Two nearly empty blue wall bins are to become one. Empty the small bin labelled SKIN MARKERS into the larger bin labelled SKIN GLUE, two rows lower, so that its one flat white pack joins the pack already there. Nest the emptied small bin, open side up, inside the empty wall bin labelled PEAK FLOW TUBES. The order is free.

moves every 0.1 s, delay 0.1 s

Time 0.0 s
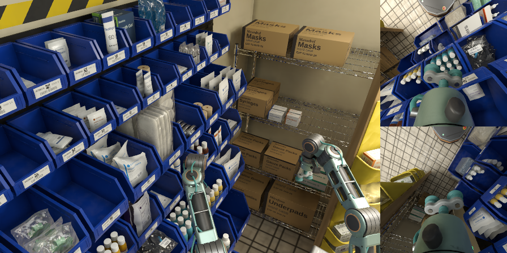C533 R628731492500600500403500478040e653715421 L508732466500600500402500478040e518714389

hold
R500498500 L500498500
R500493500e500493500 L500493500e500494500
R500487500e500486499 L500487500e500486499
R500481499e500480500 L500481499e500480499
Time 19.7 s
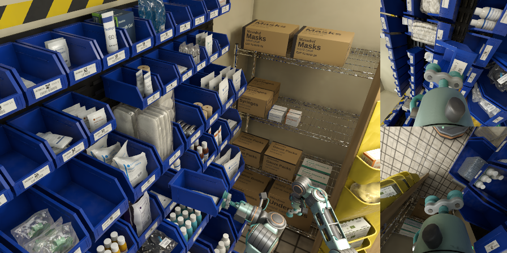C533 R628790492500600500403500478040e653775421 L531704439413482547482598504000e541770384

L491501509504502501500
L482503517505503499500
L472504524505504500500
L463505529503504502500
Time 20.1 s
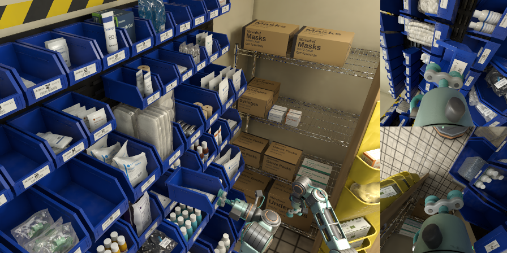C533 R628790492500600500403500478040e653775421 L522706447415484550487599508000e536771387

L455506531500503505500
L452507530499503507500
L452508528499502507500
L455509527499502507500
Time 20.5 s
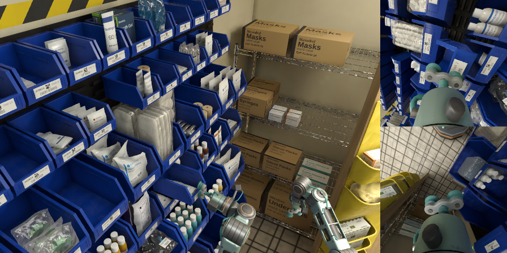C533 R628790492500600500403500478040e653775421 L505709458417484553484599505000e520775391

L460510525498501509500
L465510522499501510500e466512506
L471509517503500507500e471512505
L478506510509499503500e476511506
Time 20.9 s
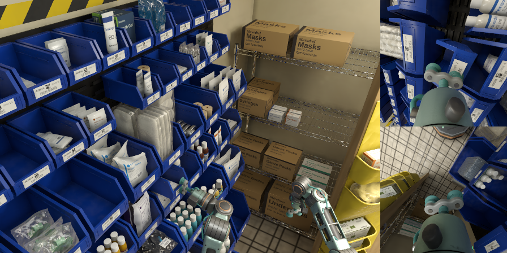C533 R628791492500600500403500478040e653775421 L489714467419480554477597502000e509779392

L486502504516498498500e483508507
L492500501521499495500e491506508
L498498500524500492500e496505509
L501497500525500491500e499504510
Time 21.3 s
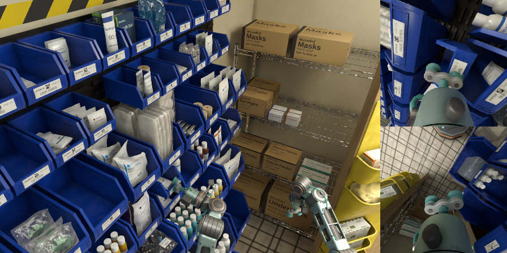C533 R628790492500600500403500478040e653775421 L485715469414478546491595530000e506782395

L502498499526500491500e500503510
L502500499526500491500e501503509
L502500499526500490500e503503509
L503500499526500490500e503503509
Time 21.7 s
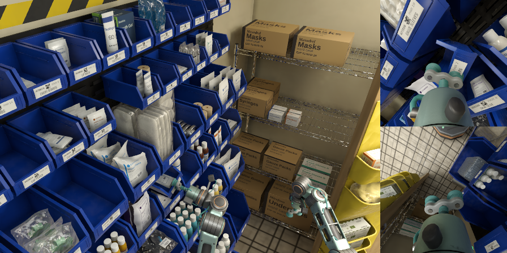C533 R628790492500600500403500478040e653775421 L486715469411479540507582557000e508783398

L503502498525499490500e503503509
L502503498525499490500e505502509
L501504499525498490500e506502508
L502504498525497490500e508501508
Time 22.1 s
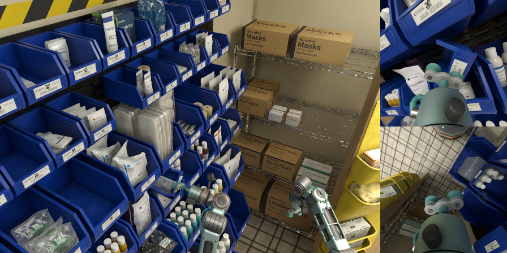C533 R628790492500600500403500478040e653775421 L487716468407485534522551583000e511784400

L501503498525498489500e509500508
L500502498524498488500e510499507
L499501497524497488500
L499501496524498488500
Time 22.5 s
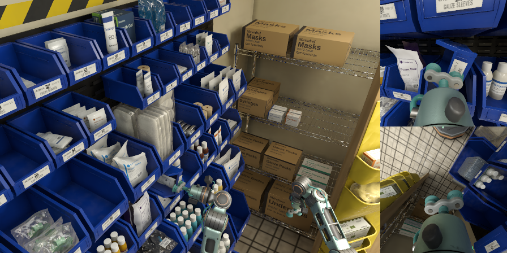C533 R628791492500600500403500478040e653775421 L487717467405492531529515594000e514784402

L497500496524499488500
L496500496523498487500
L496500496523498487500
L498501497523498487500
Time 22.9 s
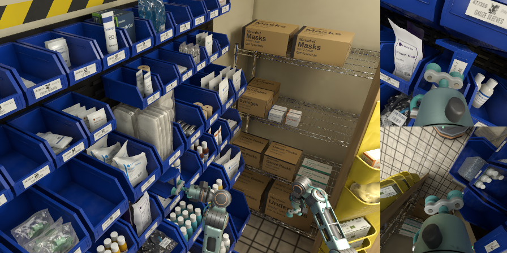C533 R628791492500600500403500478040e653775421 L486716466405499532531481593000e517783402

L500503499523499487500
L502505500522499487500
L502507501519498488500
L502507501515497489500
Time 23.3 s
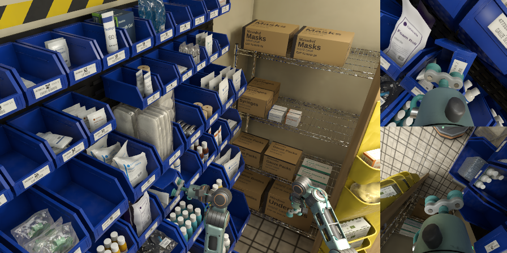C533 R628790492500600500403500478040e653775421 L487718467406506535527448581000e520783403

L503506500511497490500
L502504499506497493500
L501503499502497495500
hold
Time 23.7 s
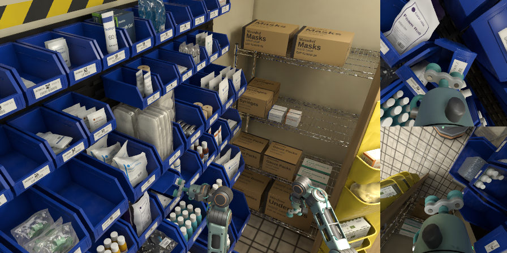C533 R628791492500600500403500478040e653775421 L488719468407511535520437575000e526782403

hold
hold
L498504497499498498500
hold
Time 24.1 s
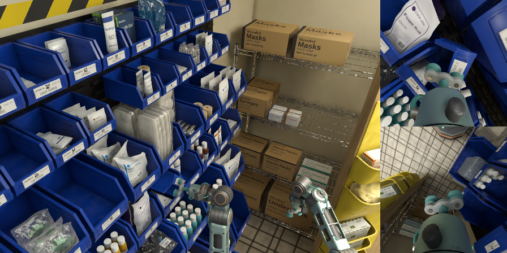C533 R628791492500600500403500478040e653775421 L488719467407511535521437575000e527782403

L502502495496498499500
L507499492491498501500
L513497487486498503500
L516497484482497504500
